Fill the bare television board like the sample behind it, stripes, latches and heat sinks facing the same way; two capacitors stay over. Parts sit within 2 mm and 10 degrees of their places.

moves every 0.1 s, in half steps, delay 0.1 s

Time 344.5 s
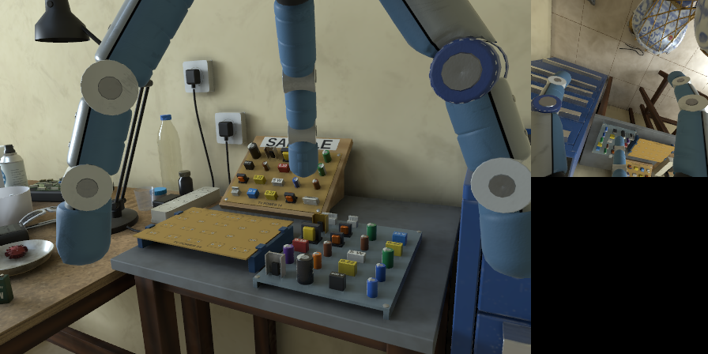C514 R502512290500600500423500564142t500418647i571541647m429541647e431423260

hold
R500498500t500506500i495497500m505497500
Rt500512500i490494500m510494500
R500498500t500511500i490494500m510494500
R500498500t500509499i491495499m509495499
Rt500506500i491495500m509495500
Rt500505500i490495500m510495500
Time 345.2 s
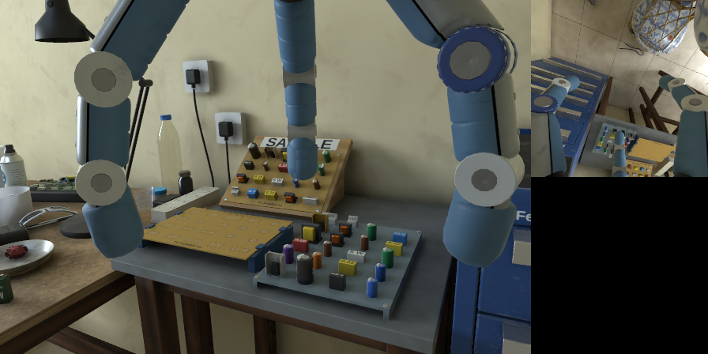C514 R502511290500600500423500564120t500431647i559534647m441534647e431423259

Rt500506500i490494500m510494500
Rt500507500i490494500m510494500
Rt500508500i490494500m510494500
Rt500508500i490494500m510494500
Rt500508500i490494500m510494500
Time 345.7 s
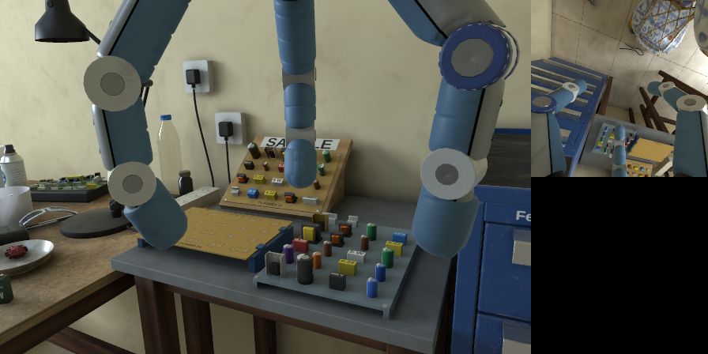C514 R502511290500600500423500564091t500441647i544526647m456526647e431423259

Rt500508500i490494500m510494500 B501500500
Rt500508500i489494500m511494500 B505499502
Rt500511500i489494500m511494500 B512497505
Rt500512500i489494500m511494500 B519496507
Rt500512500i495497500m505497500 B526494509
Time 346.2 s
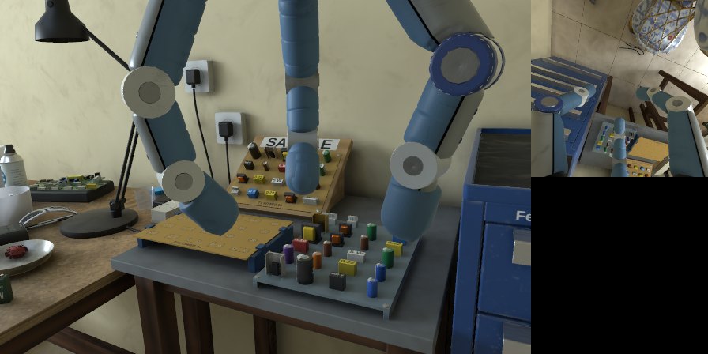C514 R503511292500600500423500563059t500455647i529517647m471517647e433423261

Rt500512500i495497500m505497500 B531493512
Rt500513500 B536492514
Rt500502499i495497498m505497498 B540492515
Rt500508497i486492494m514492494 B543491516
Rt500504500i499500500m501500500 B544490516
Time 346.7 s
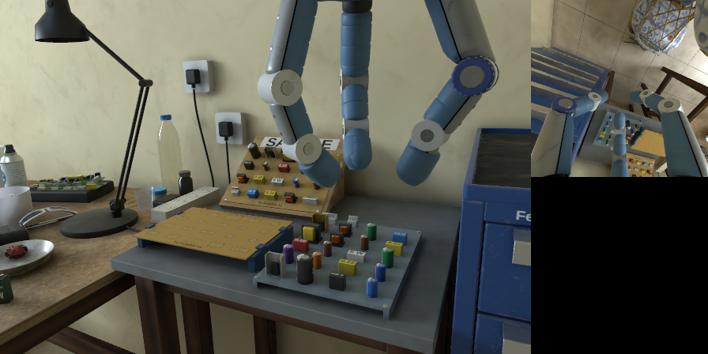C514 R515511308500600500420500560034t500473647i521512647m479512647e446423274

Rt500508498i494496497m506496497 B545490516
Rt500498502i506503503m494503503 B545491517
Rt500499501 B544491517
B541491515
B537492513
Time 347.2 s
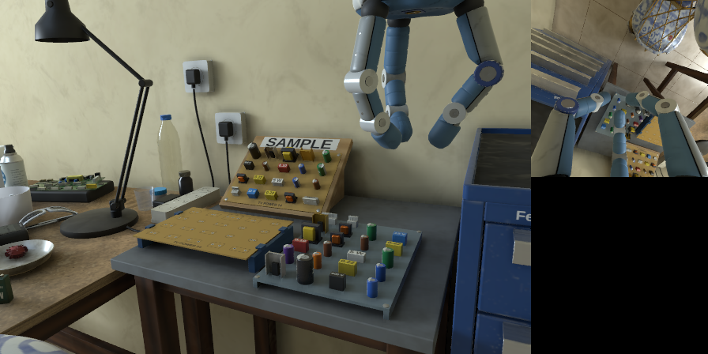C514 R530511332500600500416500554027t500476646i518510646m482510646e463423293

B532493512
B527494510
B521496508
B514497505
B506498503
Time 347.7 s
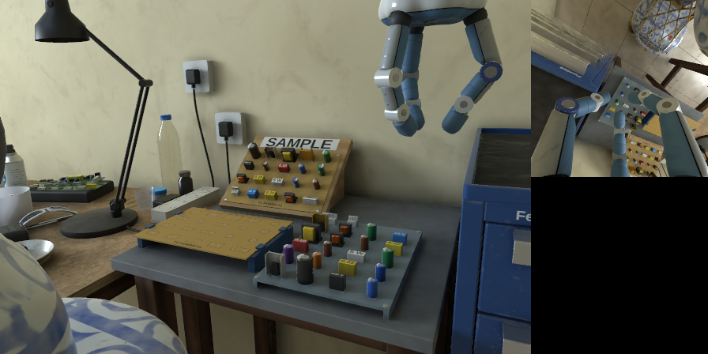C514 R539511348500600500414500551030t500476647i520511647m480511647e474423307

hold
hold
hold
hold
hold
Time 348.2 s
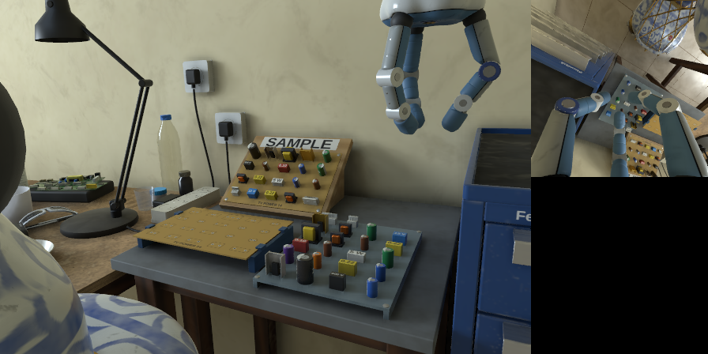C514 R540511350500600500414500550030t500476647i520511647m480511647e475423308

hold
R501500502
R503502508500506500500
R507504517500514500500
R512506528500524500500
R515508538500534500500
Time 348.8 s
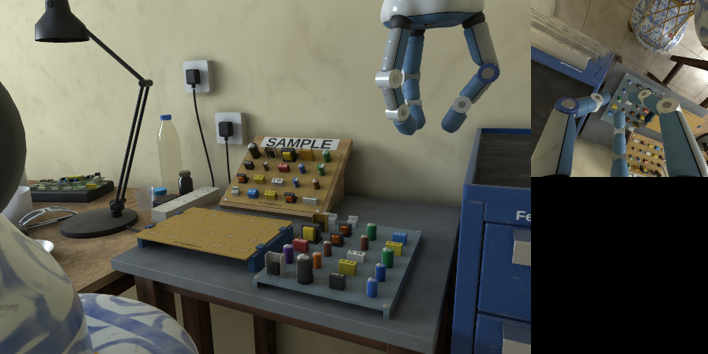C514 R540512352500600500416500555030t500476647i520511647m480511647e476424309

R518514548500542500500
R520518559500550500500
R518524570502556499500
R515528577502562499500
R514532582503568501500e538534550
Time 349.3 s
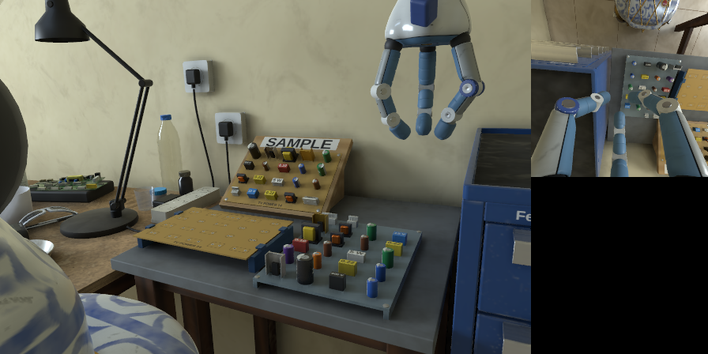C514 R545516366500600499446500584030t500476647i520511647m480511647e484429319

R511538586503570501500e539540551
R505542588500572500500e532542556
R499544592500574500500e525546560
R495548590502574499500e520548559
R489550584502572499500e513550556
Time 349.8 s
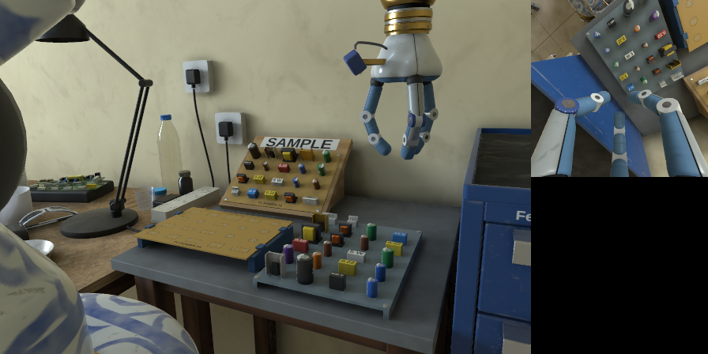C514 R547527390499600499511501599030t500476647i520511647m480511647e494440335

R484550580502568499500e509550554
R482548574502564499500e506548549
R481546565502558499500e503544544
R480542557502550499500e499540539
R480534547502542499500e498532530
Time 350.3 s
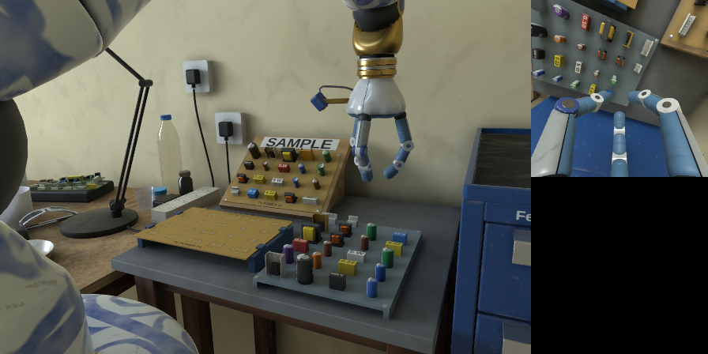C514 R543540412500600499568501574030t500476647i520511647m480511647e497455350

R484528534503534501500
R488520525503524501500
R491512516500514500500
R497504507500506500500
hold
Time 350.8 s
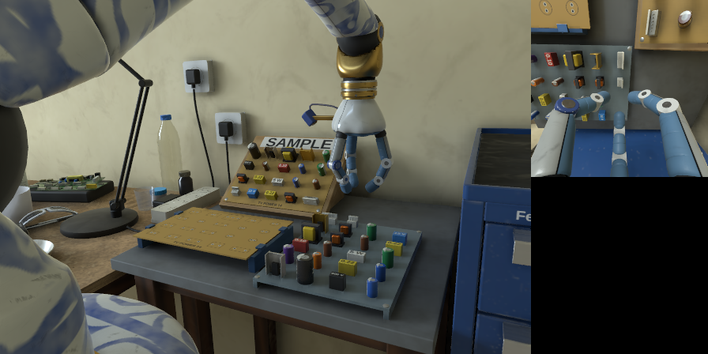C514 R539547421500600500586500552030t500476647i520511647m480511647e496462357

hold
hold
R500500500
R500504500
R498518501
R498532501499502498500
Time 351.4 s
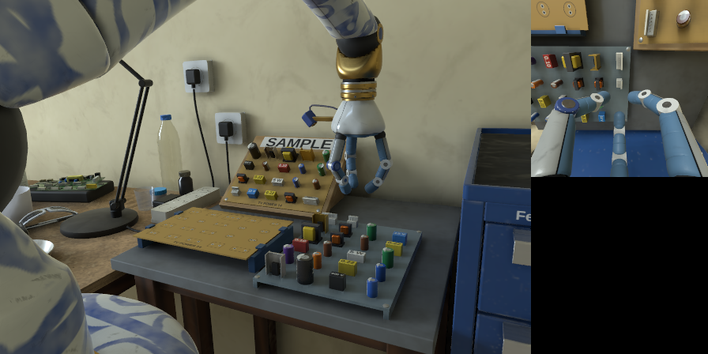C514 R539548421500600500586500551030t500476647i520511647m480511647e496462357

R498542501
R498546501
R500536500
R500520500
R499508498
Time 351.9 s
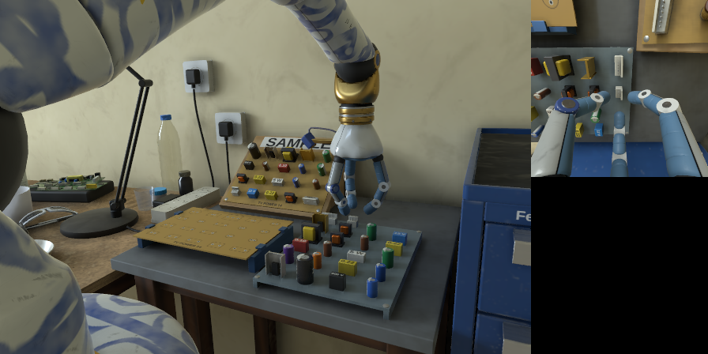C514 R539558421500600499586500550030t500476647i520511647m480511647e497466359

hold
hold
hold
hold
R500512500503500501500t500505500i495497500m505497500
R500524500503498501500
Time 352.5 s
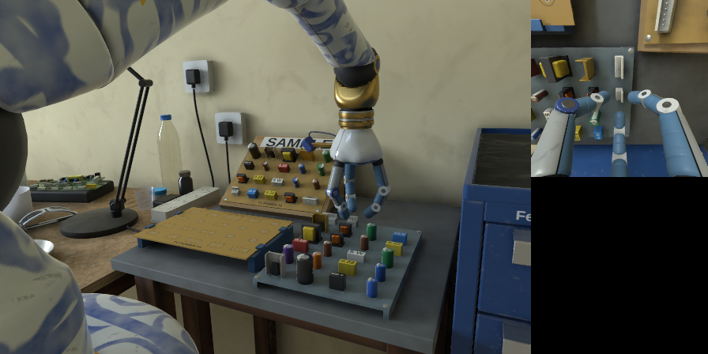C514 R539560421500600500586500550030t500476647i520511647m480511647e497467359

R502524499t500505500i495497500m505497500
R500516500t500505500i495497500m505497500
R499508498t500505500i495497500m505497500
Rt500505500i495497500m505497500
Rt500503500i499499499m505497499
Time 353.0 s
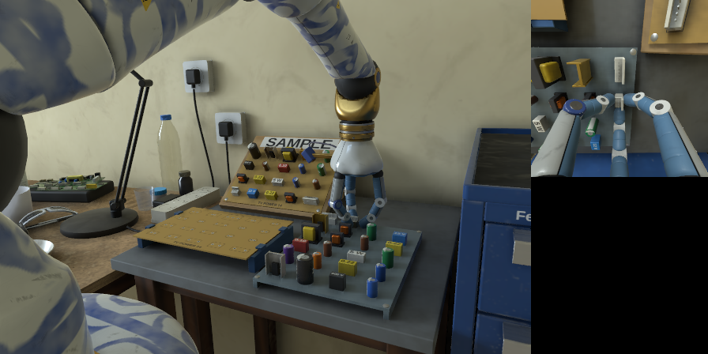C514 R539565421500600501586499551013t500485647i512507647m488507647e497468359

Rt500499500m505497500
Rt500502499i496498498m502499499
Rt500506497i491495496m505497496
Rt500509496i489494495m507496495
Ri491494496
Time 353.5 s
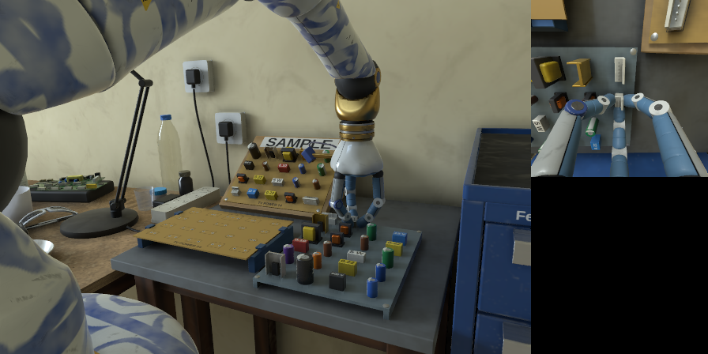C514 R539565421500600501586499551008t500485647i511507647m491505646e497468359

Rt500507497
Ri492493496
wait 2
R500500500
hold
R500494500
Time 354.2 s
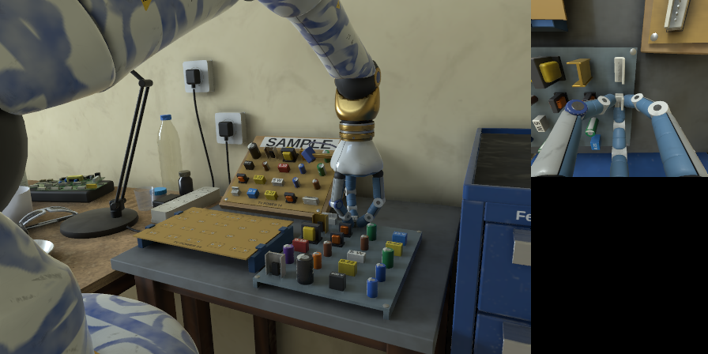C514 R539565421500600501586499551008t500486647i510507647m491505646e497468359

R500484500
R500468500i493492495m506497497
R494456499
R473454499
R446460498
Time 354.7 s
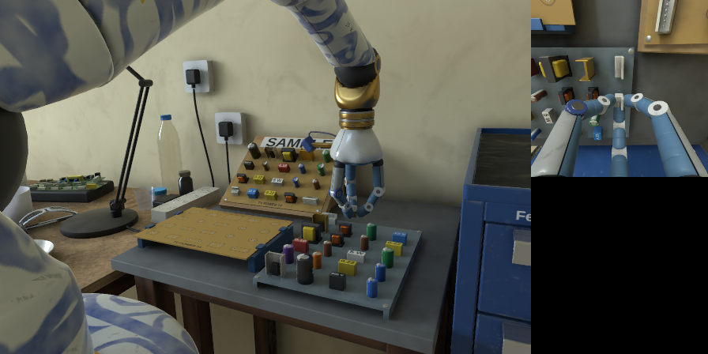C514 R539558421500600501586499551008t500486647i511506647m492504646e496465358

R416474496
R391488495
R381496495t500508497i492492495
R380498493498500501500t500509496i491491494m508496496
R380498493
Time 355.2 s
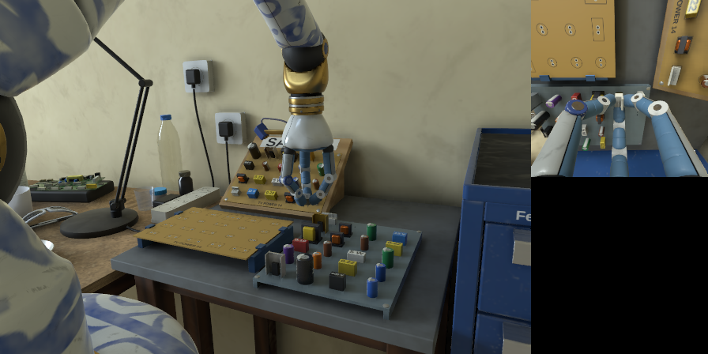C514 R514552420501600501586499551008t500486647i511506647m492504646e483451355

R379498494t500510495i490490493m509496495
R380500493
R380500493m508496495
R380500493
R380500493
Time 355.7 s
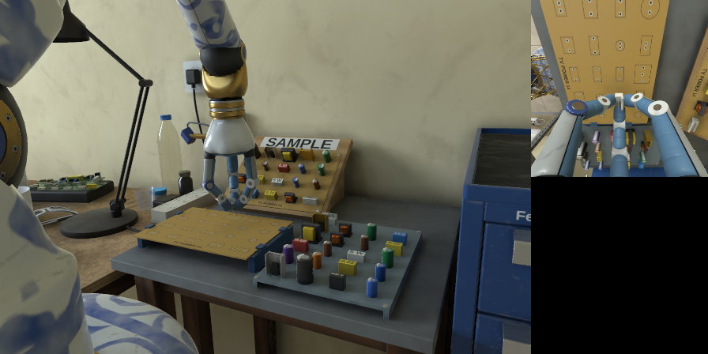C514 R481552418501600501586499551007t500486647i511506647m492504646e467443353

R383502493
R391504495
R417514495
R447524496
R476522499m507496496
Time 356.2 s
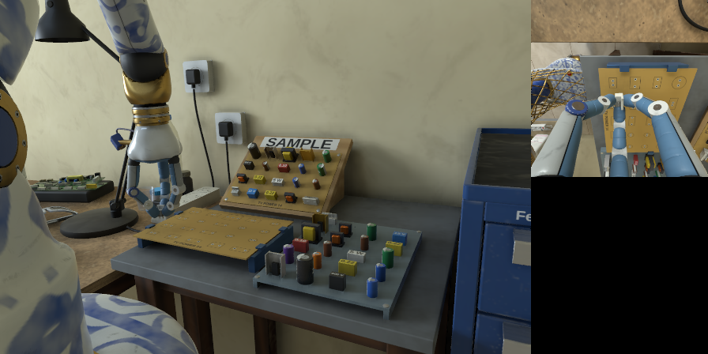C514 R452554417501600501586499551007t500486647i511506647m492504646e453442352

R493514500
hold
hold
hold
hold
hold
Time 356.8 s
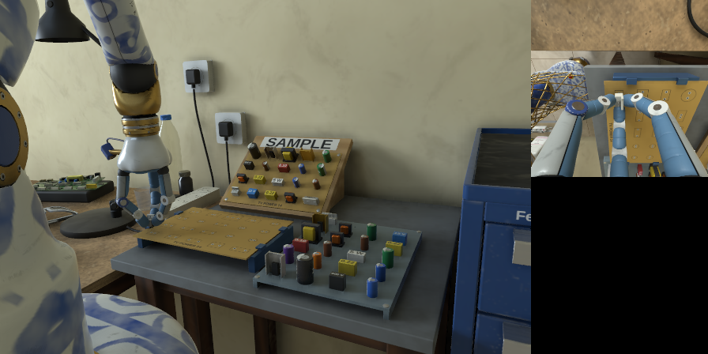C514 R448557417500600501586500551007t500486647i511506647m492504646e452443354

hold
Ri490489493m506496497
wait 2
R502502499
R503506498502500503500
R505508497
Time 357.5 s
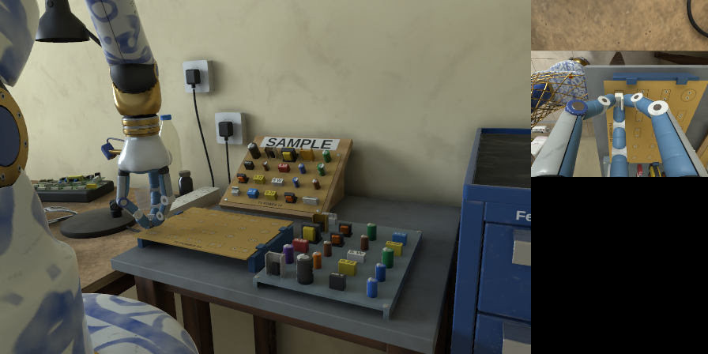C514 R448558417500600501586500551007t500486647i511506647m492504646e452443354

R503508498
R500508500501500502500
R500506500
R500506500
R500506500
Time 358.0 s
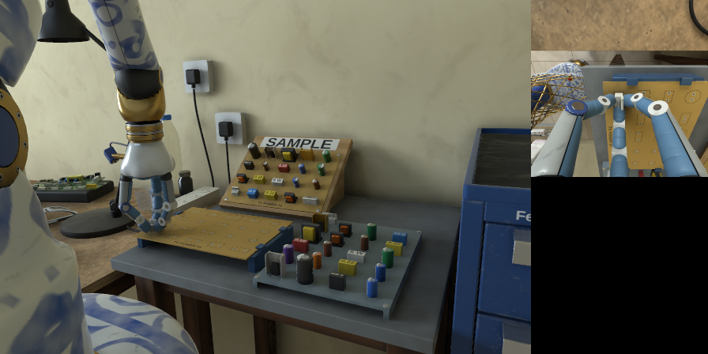C514 R449560416498600502586501551007t500486647i511506647m492504646e453443354

R500504500
hold
hold
R500500500i490491494m505497497
Rt500504498i496496498m502499499
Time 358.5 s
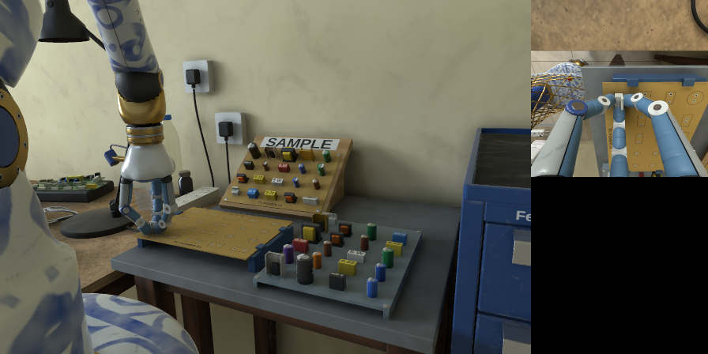C514 R449561416498600502586501551007t500486647i511506647m492504646e453444355

Rt500499500i501500500m499500500
Rt500499500i501500500m499500500
Rt500498500i502500500m499501500
Rt500498500i502501500m498501500
Rt500496500i504502500m497502500
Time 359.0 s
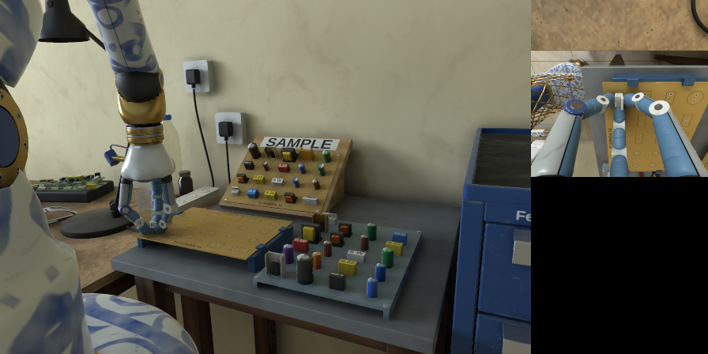C514 R449561416498600502586501551011t500484647i512507647m490505646e453444355

Rt500493499i507504499m492505500
Rt500496499i505503499m492505500
Rt500498500
hold
R500496500
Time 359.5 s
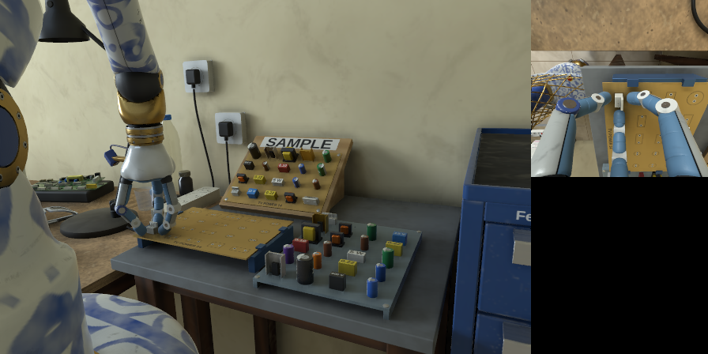C514 R449561416498600502586501551026t500478646i518511646m482510646e453444355

R500490500
R502476499
R504464499
R522464500499492498500
R544470502499482498500
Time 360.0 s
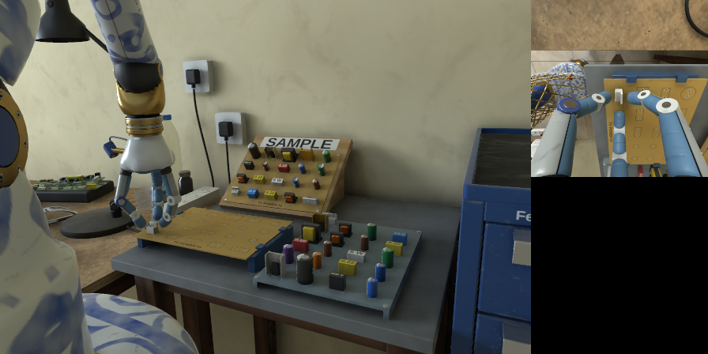C514 R449556416498600502586501551027t500478647i519511646m481511646e453442352

R574482504499468498500
R601494505499456498500
R614500506499452498500
R619500505501450497500
R619498505502450499500e572516500
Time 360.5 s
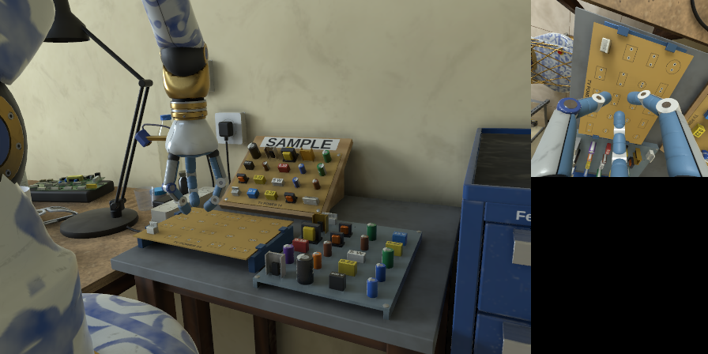C514 R471552417499600501565500576027t500478647i519511646m481511646e465442351

R619498505501450497500e574522499
R621500506501450497500e569526500
R619500505501450497500
R611504505502452499500
R599510504502458499500
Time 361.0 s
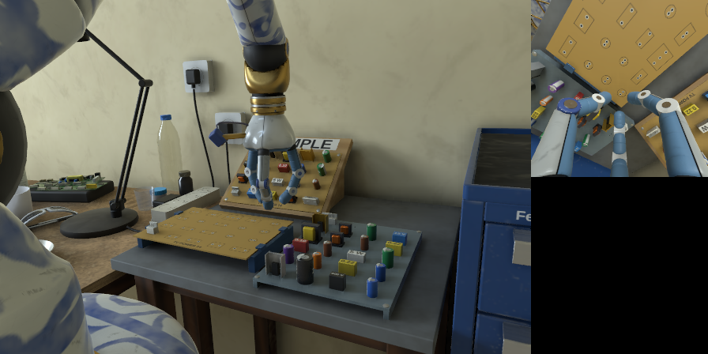C514 R504552419500600500523500597027t500478647i519511646m481511646e485448351

R569518502502470499500
R534528501502484499500
R513528501
R503522501
R500510500
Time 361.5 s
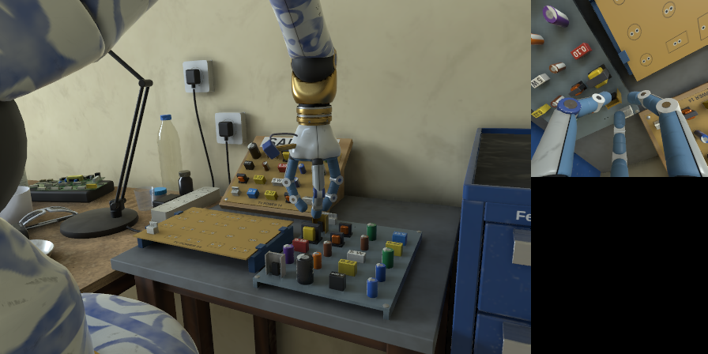C514 R520558419499600501499499600027t500478647i519511646m481511646e495456352

hold
hold
hold
hold
R499510498497500499500t500504500i497498500m503498500
R499520498t500505500i496498500m504498500
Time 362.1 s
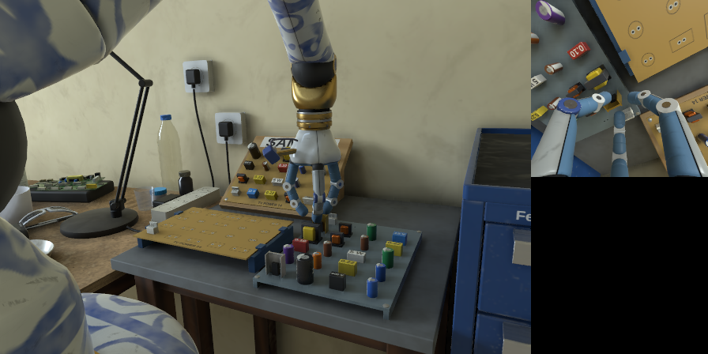C514 R520559419500600501499499600027t500478647i519511646m481511646e495456353

R500522500497500499500t500505500m504498500
R500516500t500505500i496498500m504498500
Rt500505500i496498500m504498500
Rt500505500i496498500m504498500
Rt500505500i496498500m504498500
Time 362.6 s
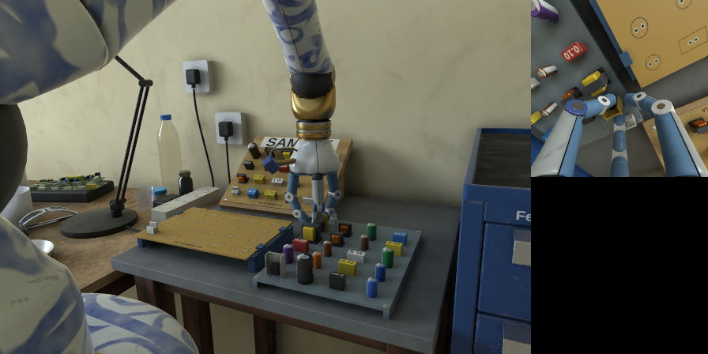C514 R520563419500600499499501600013t500486647i513508646m487508647e495459355

Rt500505500i496498500m504497500
Rt500500499i496497500m500499500
Rt500499499i496497500m500500499
Ri496497500
Rt500502499i499499499m503498499
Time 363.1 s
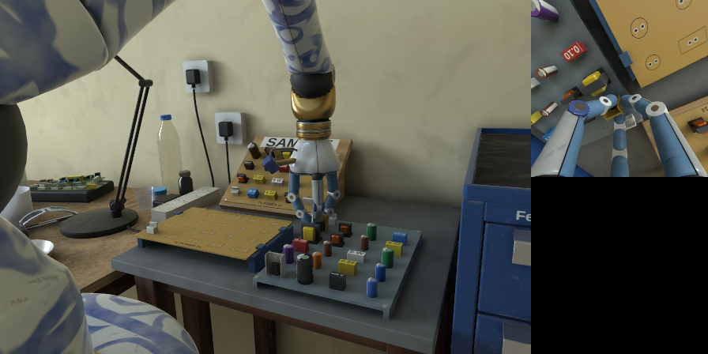C514 R520563419500600499499501600007t500487647i508505647m488507647e495459355

Rt500506498i496498497m507496497
Rt500508497i494497496m509494496
Ri494496496
Ri494496496m507494496
hold
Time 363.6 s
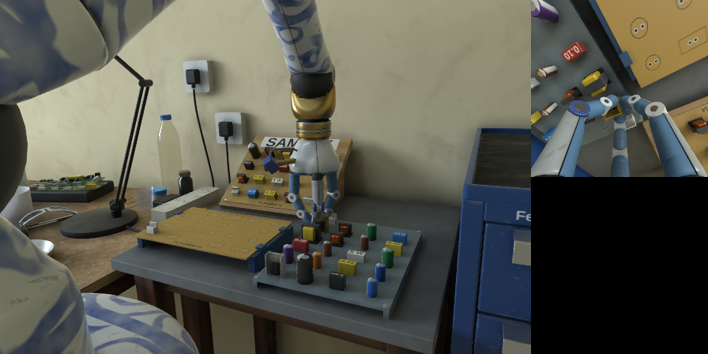C514 R520563419500600499499501600004t500489647i507504646m490507647e495459355

hold
R500494500
R500488500
R499476498500504500500
R497468499500510500500
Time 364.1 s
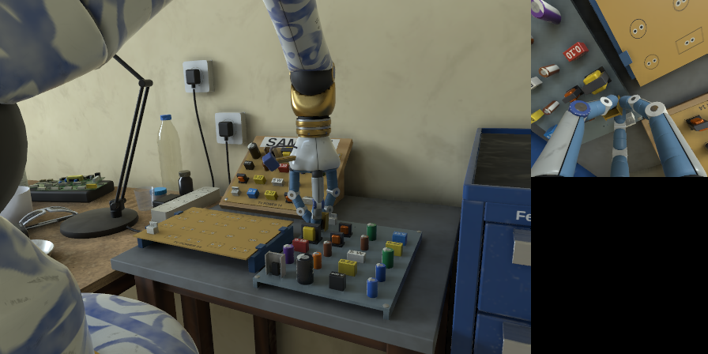C514 R520561419500600499499501600004t500489647i507504646m490507647e495458354

R491474501500528500500
R485484503500548500500
R481490503500566500500
R479496504500576500500t500508496i493495496m508492495
R477500505500580500500t500509496i492495495m509492494
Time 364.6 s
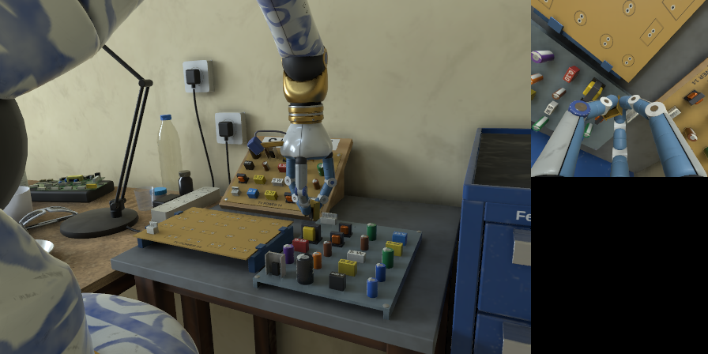C514 R517556420500600500541500591004t500489647i507504646m490507647e490454354

R477500505500580500500m510491494
R476500504500580500500t500509495
R476500504500580500500
R479500504498580501500
R479500504498580501500
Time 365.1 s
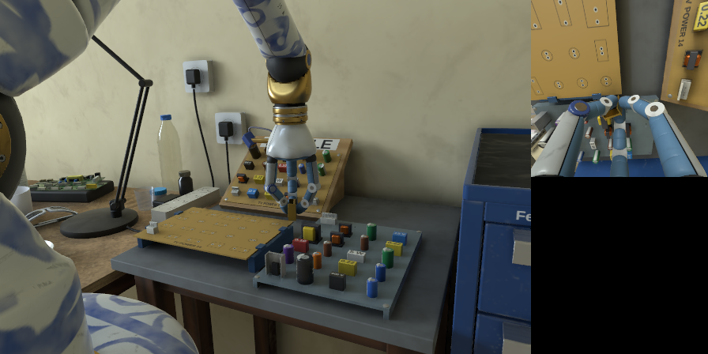C514 R510556421500600500593500537004t500489646i506504646m490506647e481453357

R476500504499580498500
R476498504499582498500
R476500504500582500500
R478502503500580500500
R478500503500580500500
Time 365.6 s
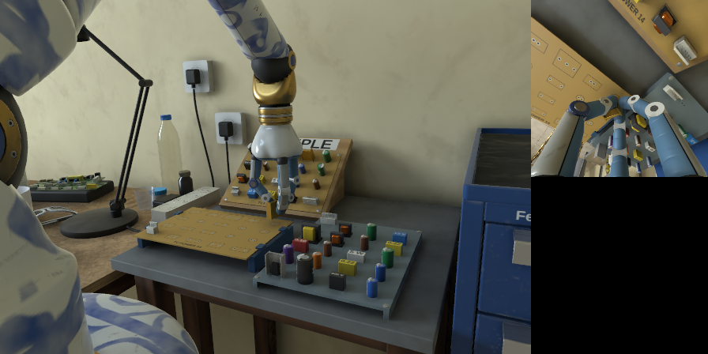C514 R504556423500600500592500461004t500489646i506504646m490506647e473453360

R477500505500580500500
R477500505500580500500
R476500504500580500500
R476500504500578500500
R479500504498574501500
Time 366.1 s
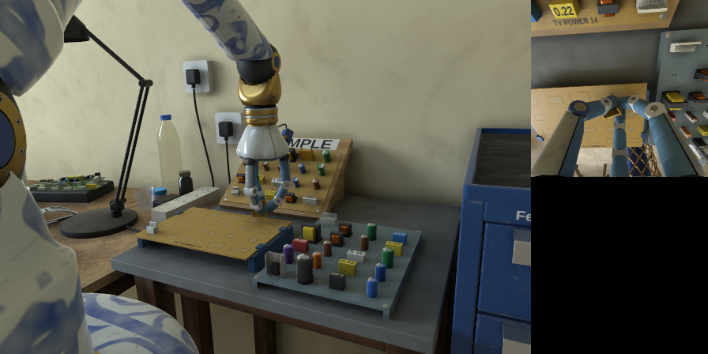C514 R498556424500600500539500408004t500489646i506504646m490506647e464453362

R483500504498556501500
R489500502500536500500
R494500499500518500500
hold
Rm509490494
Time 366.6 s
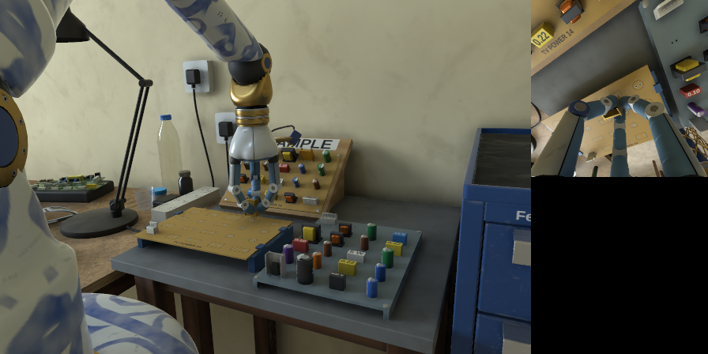C514 R494556425500600500501500400004t500489646i506504646m490506647e458454364

hold
hold
hold
Rt500508497i495496497m508492495
Rt500506497i497497498m506493496
Rt500507497
